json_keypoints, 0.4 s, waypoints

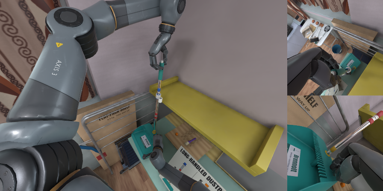R 541 143 920, 52 -1 -85, 78 42 47, 0, tips 13 43 119, 24 50 124, 6 53 126, -13 51 121. L 597 200 1514, 29 -31 -91, 63 -65 42, 19, tips 16 -31 123, 25 -65 124, 6 -68 125, -14 -59 121. Head 29 38. Camera 120 40 1698, 69 38 -61, 48 -88 0
{"right": {"points": [478.3, 143.8, 1021.8, 533.5, 138.6, 914.9, 549.0, 146.9, 924.3], "thumb": [13.3, 43.1, 119.1], "index": [23.8, 50.2, 124.3], "middle": [5.6, 53.1, 126.1], "ring": [-12.9, 51.3, 121.2]}, "left": {"points": [562.6, 237.3, 1622.5, 609.1, 187.0, 1522.1, 584.6, 212.6, 1505.6], "thumb": [16.1, -30.7, 123.0], "index": [25.1, -64.9, 124.3], "middle": [5.6, -67.6, 124.9], "ring": [-13.7, -59.4, 121.0]}, "head": [0.504, 0.664]}

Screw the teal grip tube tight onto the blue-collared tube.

{"right": {"points": [483.0, 142.8, 1009.5, 536.2, 135.8, 901.7, 551.9, 144.3, 910.8], "thumb": [20.3, 76.5, 101.1], "index": [21.7, 29.5, 112.5], "middle": [5.6, 39.7, 117.9], "ring": [-12.6, 51.4, 121.2]}, "left": {"points": [608.9, 254.3, 1619.1, 602.8, 190.4, 1517.0, 604.7, 211.9, 1506.3], "thumb": [21.8, -68.0, 104.2], "index": [23.1, -42.8, 115.4], "middle": [5.6, -51.7, 118.5], "ring": [-13.2, -59.4, 121.0]}}
